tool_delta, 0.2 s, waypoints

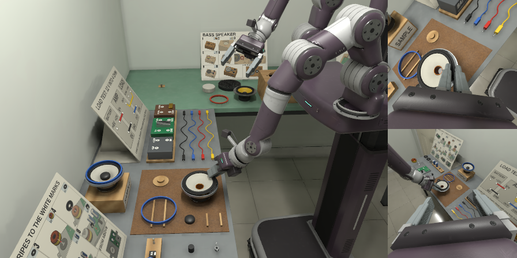R 145 408 1072, -57 54 -61, -80 -23 55, 94. L 55 704 837, -56 76 33, 79 37 49, 12. Base. Camera 788, -1 53 85, 100 2 0

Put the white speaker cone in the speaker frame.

R500500500500500500500 L500500500499499500509 B501499500
